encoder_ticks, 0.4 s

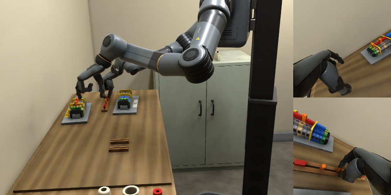R joints 42 6 -56 62 5 -62 65, 642 47 46, 0 1 -100, 100 0 0, 0, tips 16 37 123, 24 57 124, 6 44 67, -13 40 58. L joints -3 58 -12 120 22 -75 63, 518 397 173, 1 0 -100, -87 -49 -1, 46, tips 16 -3 123, 27 -89 125, 6 -44 74, -13 -40 66. Torso joints 805. Base. Camera -106 1371 546, 35 -88 -33, -93 -35 -5
2522,2118,1411,2755,2104,1347,2791,0,16,37,123,24,57,124,6,44,67,-13,40,58,2012,2707,1910,3410,2300,1194,2763,46,16,-3,123,27,-89,125,6,-44,74,-13,-40,66,805,0,0,2048

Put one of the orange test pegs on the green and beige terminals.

2521,2126,1420,2785,2107,1324,2783,0,19,47,120,23,47,121,6,44,64,-13,41,58,2011,2707,1911,3411,2300,1193,2763,47,16,-3,123,27,-89,125,6,-44,74,-13,-40,66,805,0,0,2048
